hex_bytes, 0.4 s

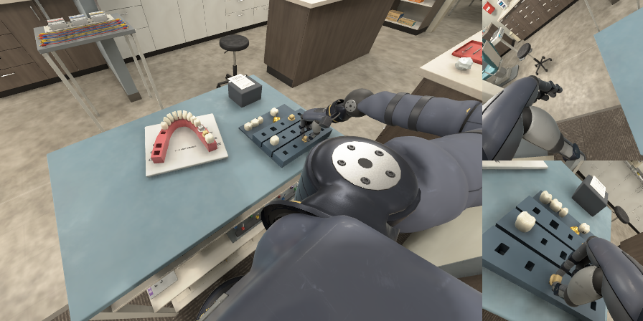R 237 509 512, 0 100 0, -61 0 79, 2, tips 15 33 124, 16 55 125, 6 43 71, -10 40 63, -21 39 57. L -470 257 -9, 0 100 0, 78 0 -62, 96, tips 15 12 123, 21 -106 124, 4 -106 125, -13 -107 122, -28 -104 102. Base. Head -52 52. Camera 567, 0 79 62, 100 0 0

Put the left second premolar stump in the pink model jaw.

8038046B0800800800FF48008008008008008008018027DE8017FE7DE7FC8017E1800800800800800800000800800800800800800800800800800800800800800800800800800800800
